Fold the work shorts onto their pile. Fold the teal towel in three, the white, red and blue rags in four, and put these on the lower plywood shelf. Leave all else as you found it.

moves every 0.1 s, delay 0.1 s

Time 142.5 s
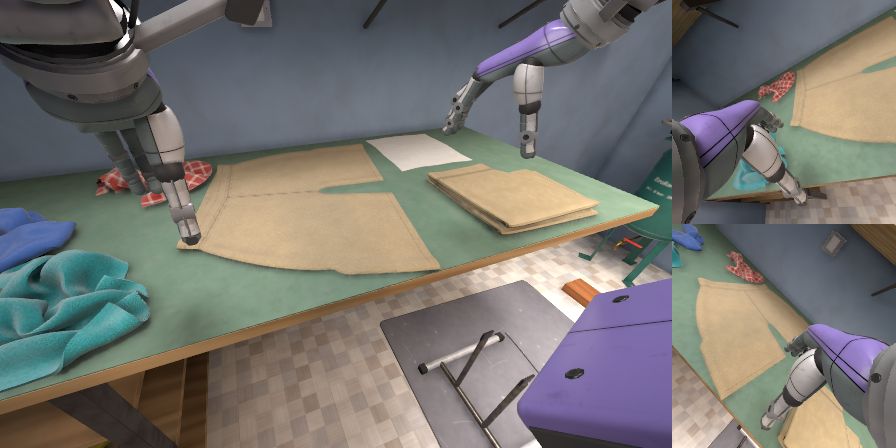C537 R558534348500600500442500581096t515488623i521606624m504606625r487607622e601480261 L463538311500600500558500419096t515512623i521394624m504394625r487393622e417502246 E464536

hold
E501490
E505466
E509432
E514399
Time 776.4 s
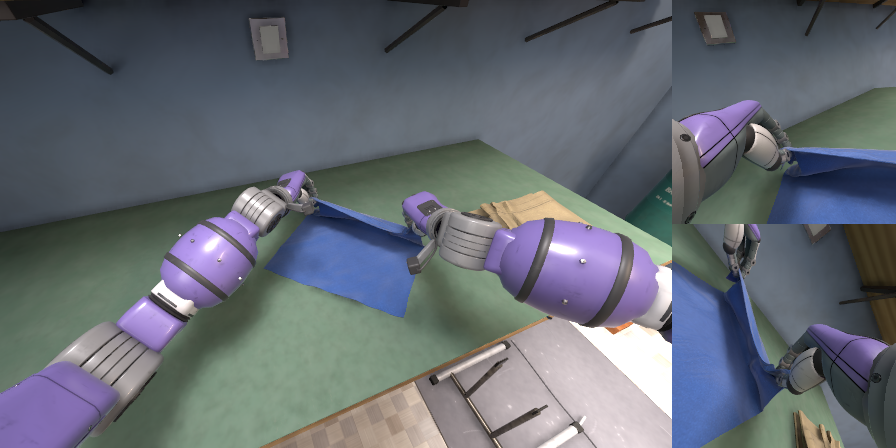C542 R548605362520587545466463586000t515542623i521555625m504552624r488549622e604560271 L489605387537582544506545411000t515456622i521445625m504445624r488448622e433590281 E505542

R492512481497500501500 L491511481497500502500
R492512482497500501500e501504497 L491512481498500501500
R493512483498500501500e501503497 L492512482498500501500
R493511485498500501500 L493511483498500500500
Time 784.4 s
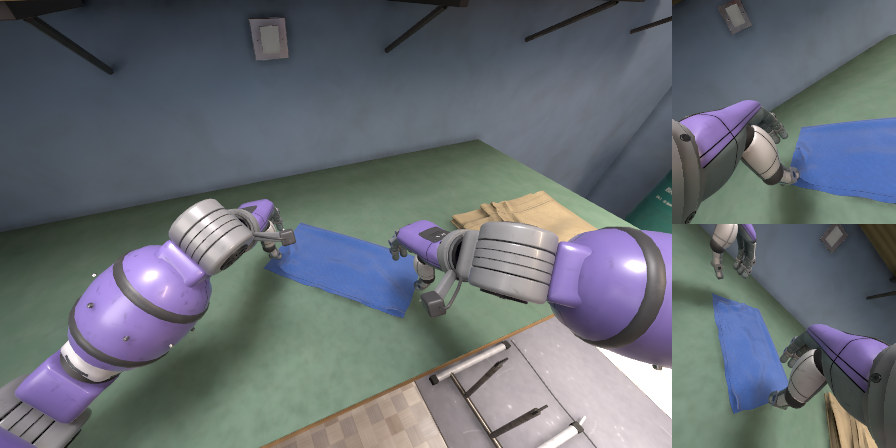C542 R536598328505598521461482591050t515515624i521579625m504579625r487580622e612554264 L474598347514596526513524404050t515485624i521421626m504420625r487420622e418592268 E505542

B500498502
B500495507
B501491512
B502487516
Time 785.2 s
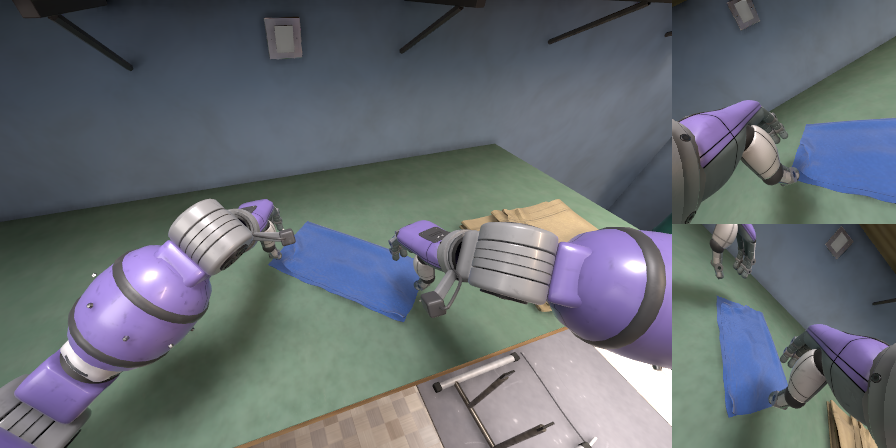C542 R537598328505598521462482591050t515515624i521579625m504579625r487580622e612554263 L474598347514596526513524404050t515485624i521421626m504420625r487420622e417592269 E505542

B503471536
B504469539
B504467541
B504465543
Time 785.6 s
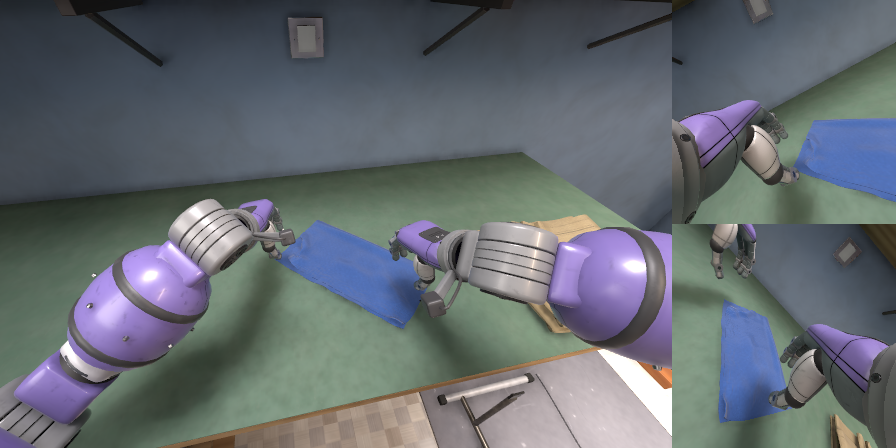C542 R536598328505598521462482591050t515515624i521579625m504579625r487580622e612554264 L474598347514596526513524404050t515485624i521421626m504420625r487420622e417592268 E505542

B504463545
B505462547
B505461548
B505461548
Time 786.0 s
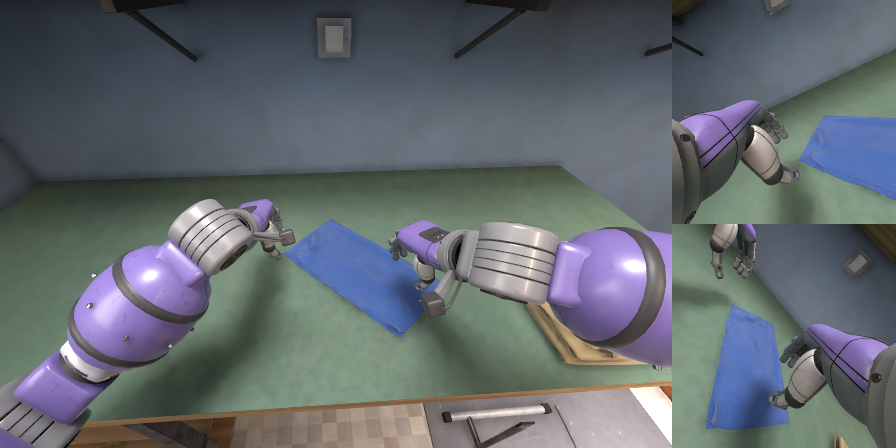C542 R536598328505598521462482591050t515515624i521579625m504579625r487580622e611554262 L474598347514596526513524404050t515485624i521421626m504420625r487420622e416592270 E505542

B505461549
B505462548
B505461548
B504462546
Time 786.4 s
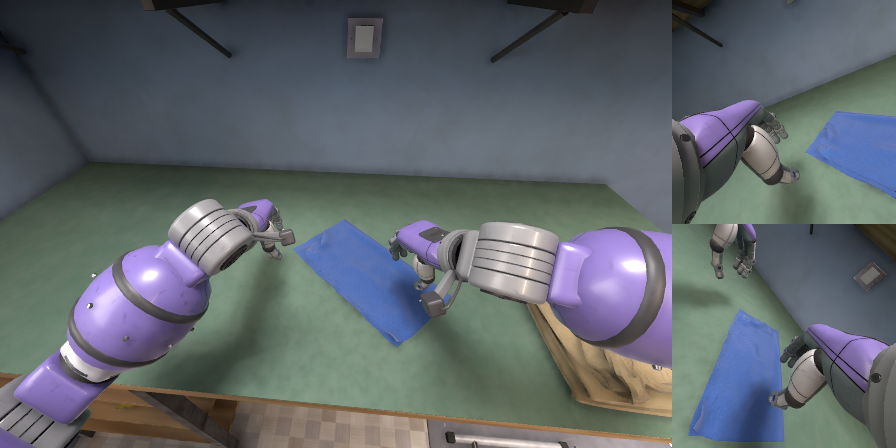C542 R537598328505598521462482591050t515515624i521579625m504579625r487580622e612554264 L474598347514596526513524404050t515485624i521421626m504420625r487420622e418592268 E505542

B504464544
B504467541
B504469538
B503471536
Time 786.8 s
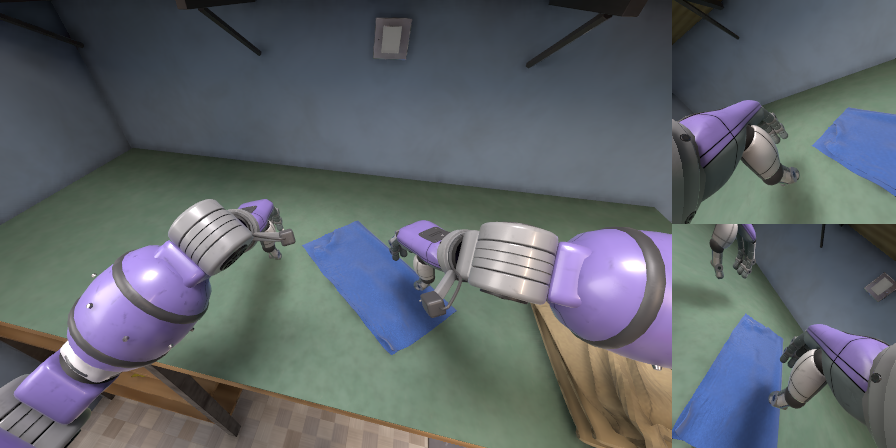C542 R536598328505598521462482591050t515515624i521579625m504579625r487580622e611554262 L474598347514596526513524404050t515486624i521421626m504420625r487420622e416592269 E505542

B503473534
B502477529
B502479525
B502483522
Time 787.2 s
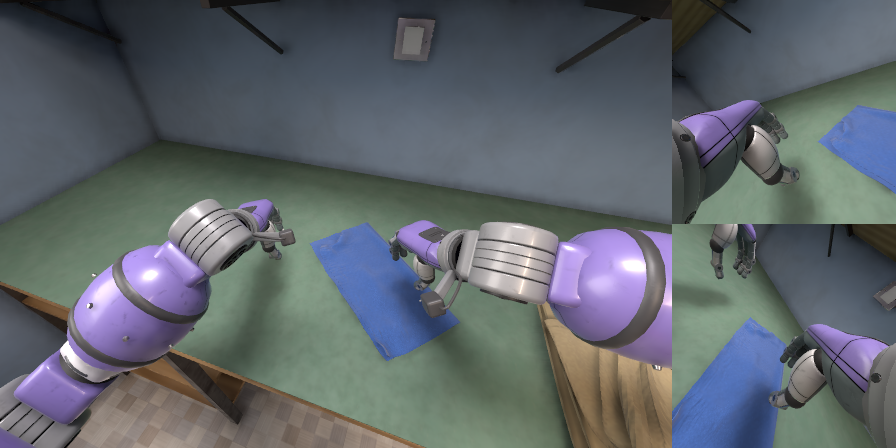C542 R536598328505598521462482591050t515515624i521579625m504579625r487580622e612554264 L474598347514596526513524404050t515486624i521421626m504420625r487420622e418592268 E505542

B501486517
B501490512
R499500500 B501494507
hold
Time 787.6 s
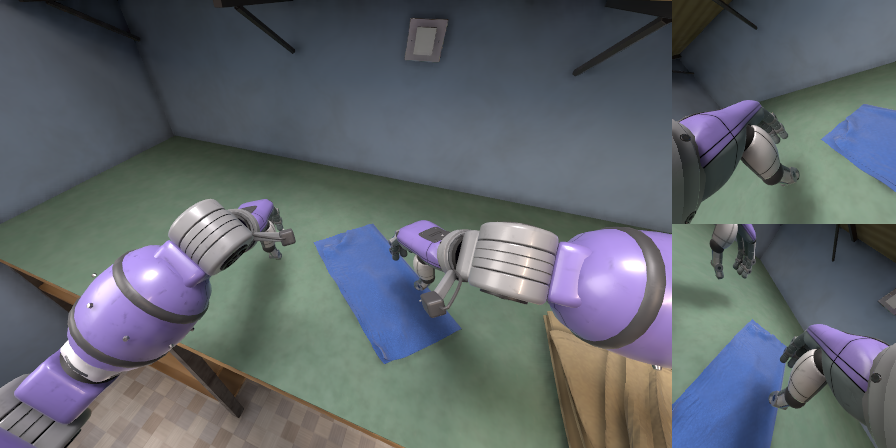C542 R536598328505598521462482591050t515515624i521579625m504579625r487580622e612554264 L474598347514596526513524404050t515486624i521421626m504420625r487420622e417592268 E505542

hold
hold
hold
hold
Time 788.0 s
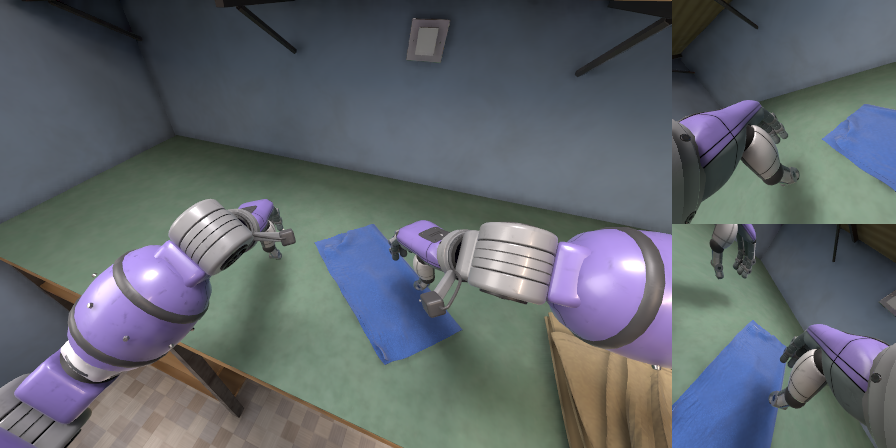C542 R536598328505598521462482591050t515515624i521579625m504579625r487580622e612554264 L474598347514596526513524404050t515485624i521421626m504420625r487420622e418592268 E505542

R502500506499499501500t500499500i500501500r500501500 L508500497499499500500t500501500i500499500
R504501513497499501500t500498500i500502500m500501500 L516500495497499500500t500502500i500498500m500499500r500499500
R505502517496499501500 L521500494496499501500
R505502517496498502500t500498500i500502500m500502500r500502500 L522501493496498501500t500502500i500498500m500498500r500498500
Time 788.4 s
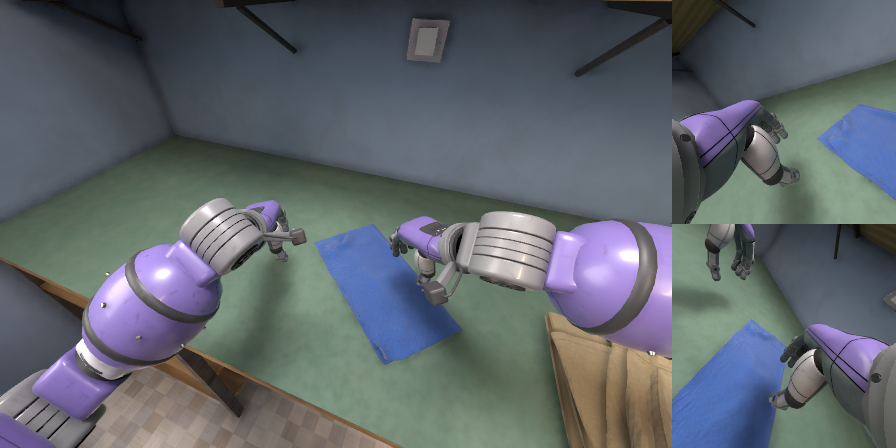C542 R538599333504598518461485591052t515513624i521581625m504580625r487581622e612553265 L479598345513596523514521403052t515487624i521419626m504420625r487420622e423593271 E505542

R505503517495498503500 L524502492496498501500
R506504518495498502500t500498500i500502500m500502500r500502500 L526503492496498501500t500502500i500498500m500498500r500498500
R506506518495497502500 L526504493495498501500r500498500
R505507516495497502500t500498500i500502500m500502500r500502500 L527505493495497500500t500502500i500498500m500498500r500498500
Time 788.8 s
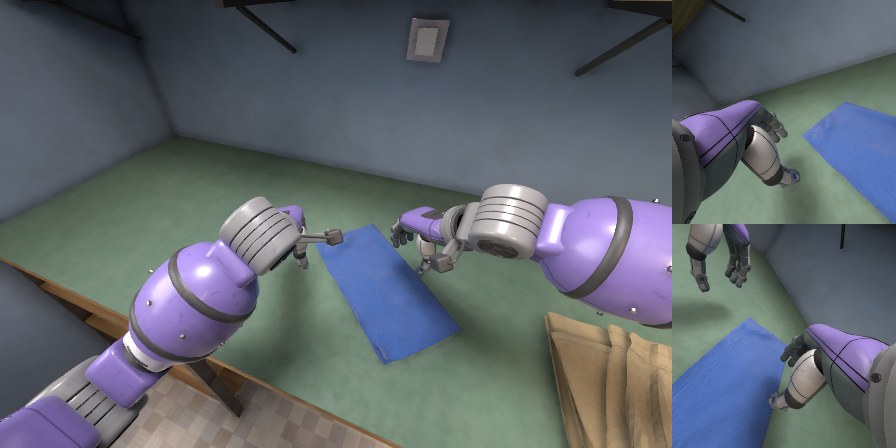C542 R540601340500599510458491590056t515511624i521583625m504582625r487583622e610552267 L490600342511598517517515403056t515489624i521417626m504418625r487417622e433595275 E505542

R505509515496498502500m500502500 L527508493495497500500m500498500r500498500
R505511514496498502500t501498500i500502500m500502500r500502500 L527510493495497500500t500502500i500498500m500498500r500498500e523501506
R505513513496498501500m500502500 L526512494496497501500m500498500
R504513512497499501500t500498500i500502500m500502500r500502500 L523514495496497500500t500502500i500498500m500498500r500498500
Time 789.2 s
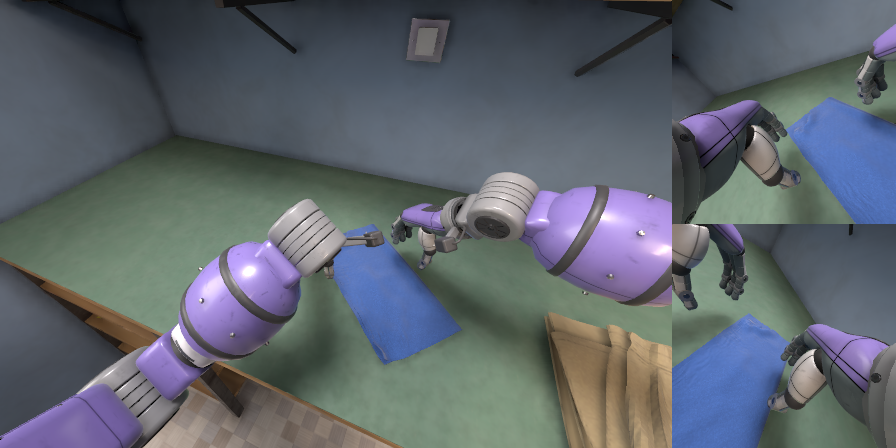C542 R542605346497600504455495589060t515510624i521584625m504584625r487585622e608553270 L501604338510599511522508403060t515491624i521415626m504416625r487415622e444596277 E505542

R504513510497499501500 L521516495496498500500
R503513508497498501500t500498500r500502500 L519515496497498500500t500502500
R502513506498498501500m500501500 L516515497497498500500m500499500r500499500
R502512505498499501500e496501504 L514514498497498500500
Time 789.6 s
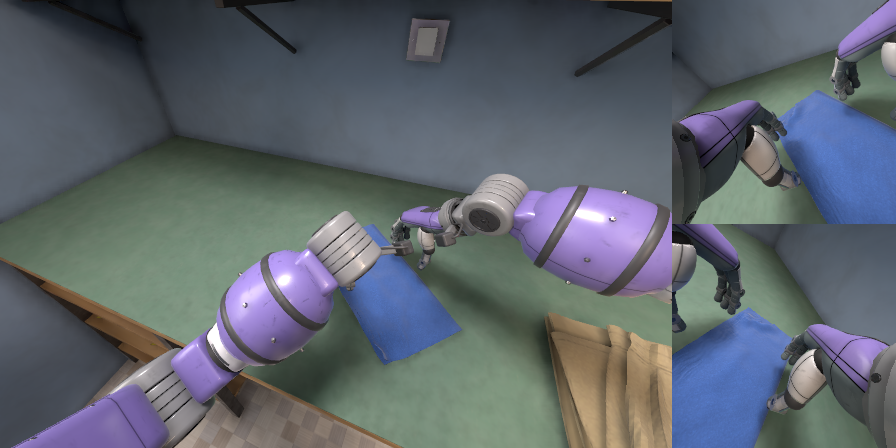C542 R543611349496600500453498588063t515508624i521586625m504586625r487587622e605555272 L509611336510599506525503403063t515492624i521414626m504414625r487414622e452597276 E505542

R501506503 L509508499
hold
R500500500
hold
R501501500 L500501500
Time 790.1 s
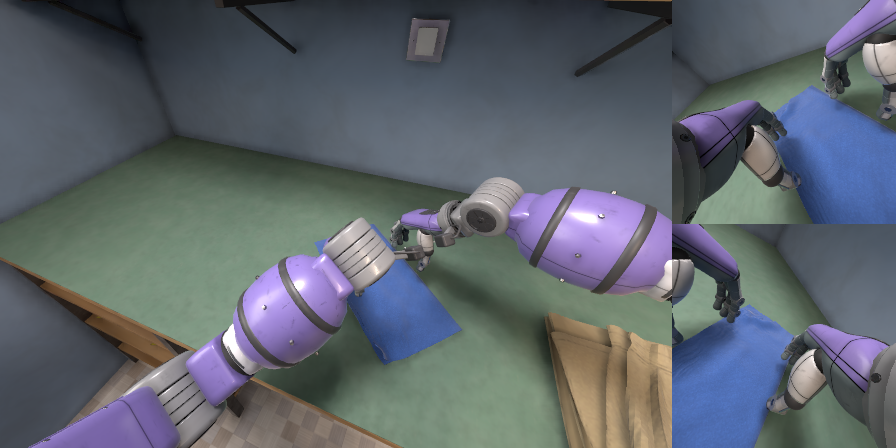C542 R544613350495600498453499588063t515508624i521586625m504586625r487587622e605554273 L512613336510599504526502404064t515493624i521414626m504414625r487413622e454598276 E505542

R501504500 L500506500
R500506500 L500511500
R500507499 L500514500
R500507500 L500514500
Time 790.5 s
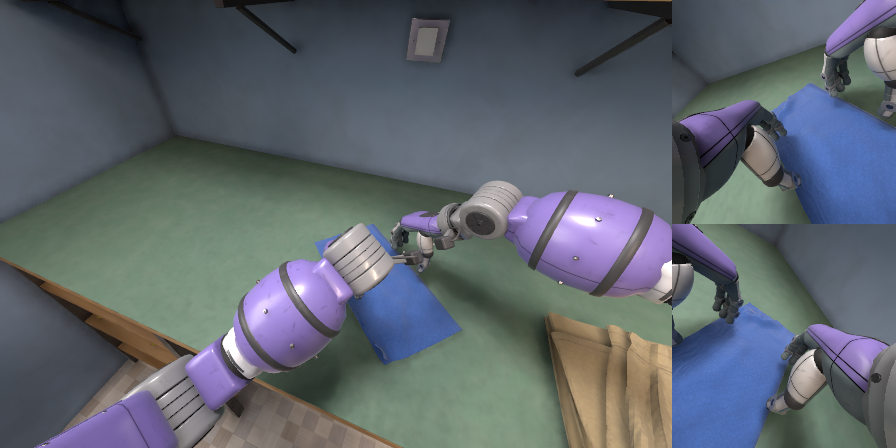C542 R544615350495600498453499588063t515507624i521586625m504586625r487587622e605555273 L512617336510599504526502404064t515493624i521414626m504414625r487413622e453599275 E505542

R501507500 L500514500
R500507500499500500500 L500514500
L500508500
R500502500
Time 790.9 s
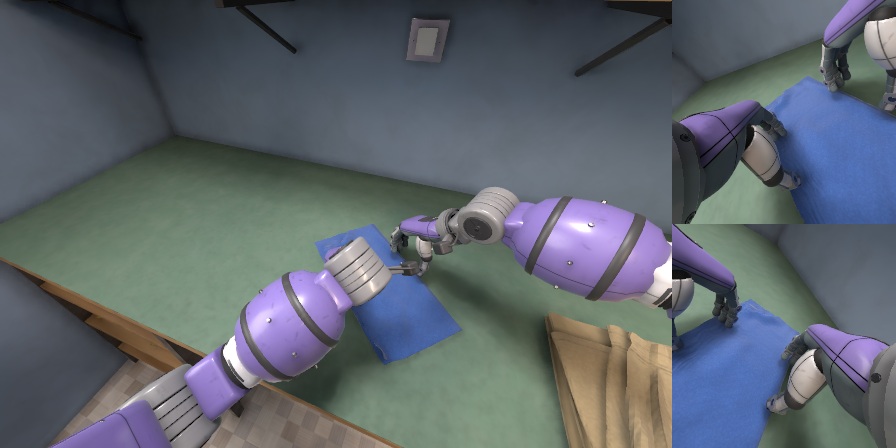C542 R544617350495600498453500588063t515507624i521586625m504586625r487587622e604556273 L512622336510599504526502404064t515493624i521414626m504414625r487413622e453600273 E505542

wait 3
L500501501
hold
L500501500
hold
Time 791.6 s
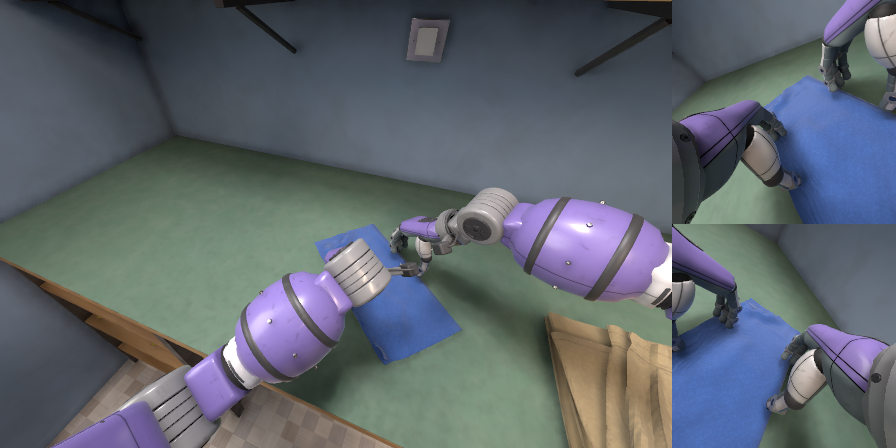C542 R544618350495600497453500588063t515507624i521586625m504586625r487587622e604556273 L512622336510599504526502404064t515493624i521414626m504414625r487413622e453600273 E505542

L500501500
L500501500
L500501500
L500501500
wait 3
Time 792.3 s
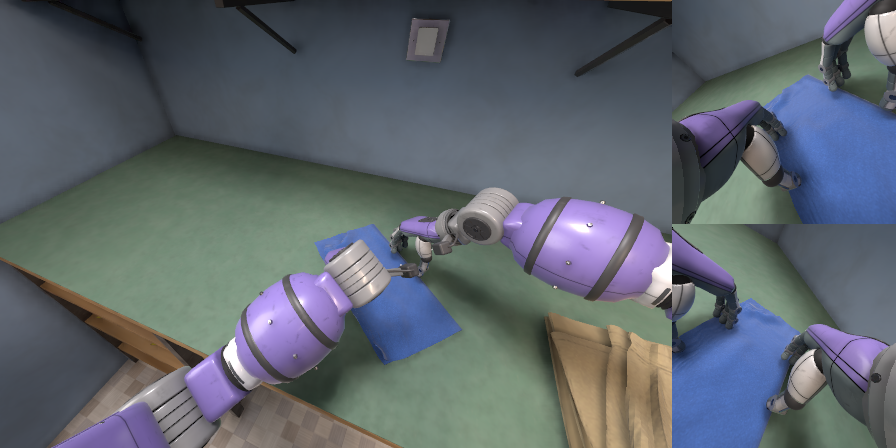C542 R544618350495600497453500588063t515507624i521586625m504586625r487587622e604556273 L512623336510599504526502404064t515493624i521414626m504414625r487413622e453600272 E505542

L501501500
L502501501
L503500501
L503501501t501500501
L503501501
L503500501
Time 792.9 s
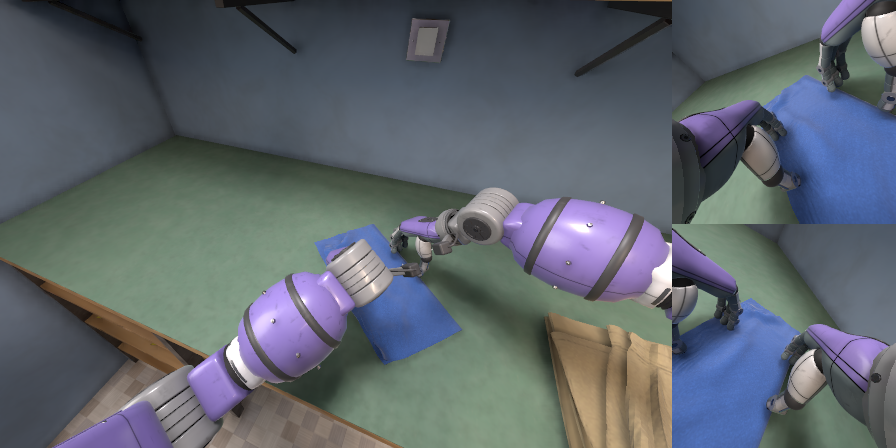C542 R544618350495600498453500588063t515507624i521586625m504586625r487587622e604556273 L513623337510599504526502404064t514493624i521414626m504414625r487413622e454600273 E505542

L503501501t502499500
L503501501t502500500i500501500r500502500
Lt502493500i500504500m500502500r500506500
Lt502486500i500508500m500505500
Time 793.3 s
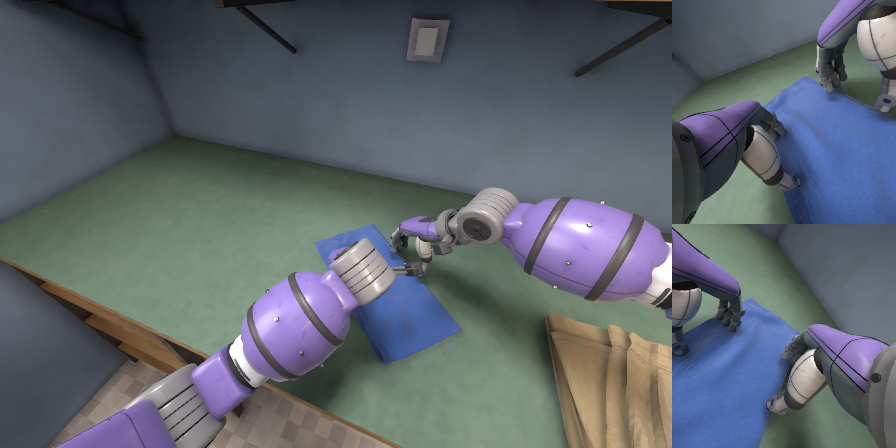C542 R544618350495600497453500588063t515507624i521586625m504586625r487587622e604556273 L514623337510599504526501403064t514493625i521415626m504414625r487414622e455600273 E505542

Lt501486499i500508500r500505500
Lt501491499m500505500r500505500
Li500505499m500506500r500508500
Lt500499500m500506500r500508500
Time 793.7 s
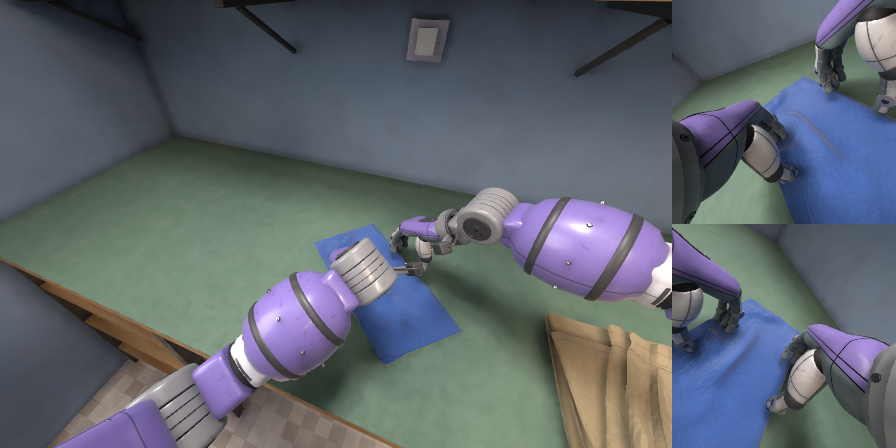C542 R544618350495600497453500588063t515507624i521586625m504586625r487587622e604556273 L514623337510599504526502404045t516481624i521423626m504419625r487422622e455600273 E505542

L500499500t500501500i500502500m500505500r500506500
L500494501m500504500r500504500
L499489501
L494490499t499505500i500495500m500496500r500491500
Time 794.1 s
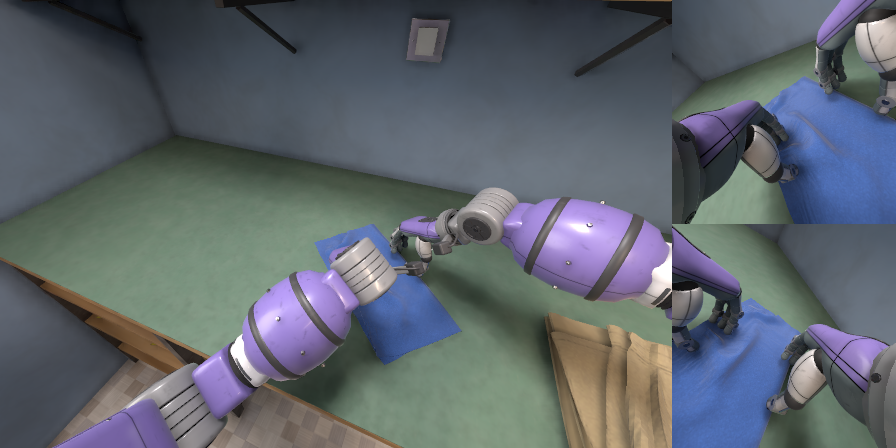C542 R544618350495600497453500588063t515507624i521586625m504586625r487587622e604556273 L514621337510599504526502404041t516481624i521426625m504425625r487429622e455599274 E505542

L490495496t499510500i500489500m500490500r500486500
L492499496t499510500i500489500m500489500r500486500
Lt500507500r500491500
hold
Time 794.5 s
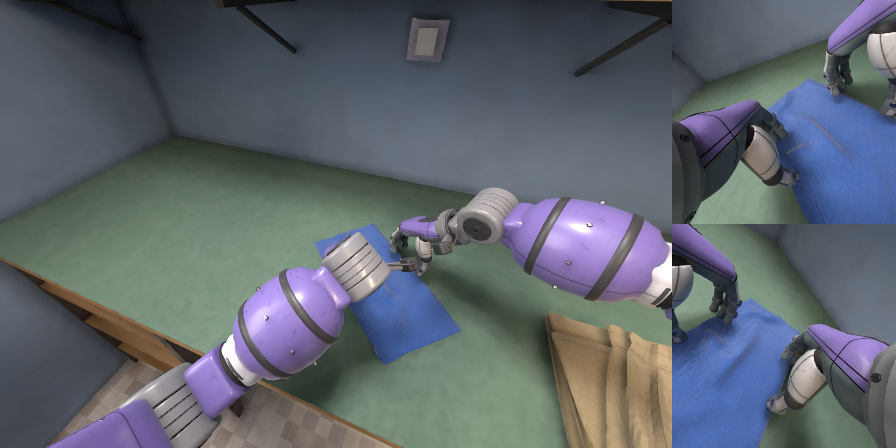C542 R544617350495600498453500588063t515507624i521586625m504586625r487587622e604556273 L511619336510599504526502404060t515490624i521415625m504415625r487416622e453600273 E505542

hold
R500503501t500502500i500499500m500498500r500498500 L497501499t500498500i500502500m500502500r500502500
R500505501t500505500i500497500m500499500r500497500 L493502497t500494500m500501500r500503500
R499507501t500502500i500498500m500498500r500498500 L494504497t501488500i500505500m500502500
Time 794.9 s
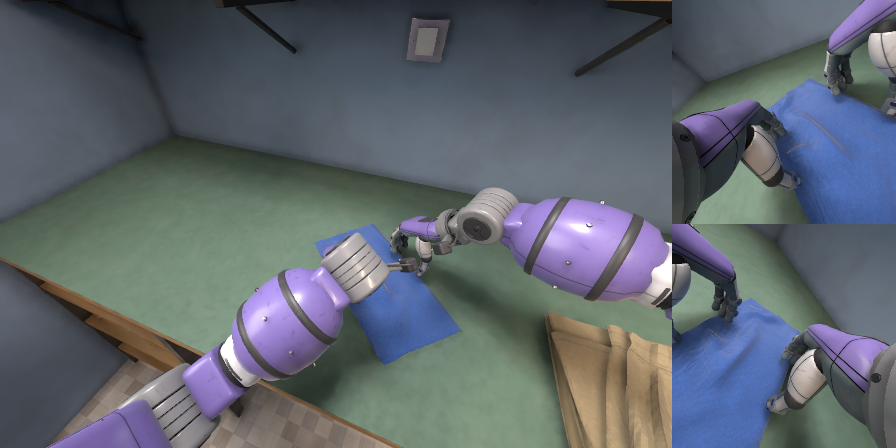C542 R544618350495600498453500588063t515508624i521586625m504586625r487587622e604557273 L511619336510599504526502404063t515492624i521414625m504414625r487413622e452600273 E505542

R499507500t500504500i500496500r500499500 L497505499t500498500i500501500
R500507500t500499500i499500500 L499507500t500503500m500502500
R500507500m500499500 L500507500m500501500
Rt500499500i500501500 L500505500
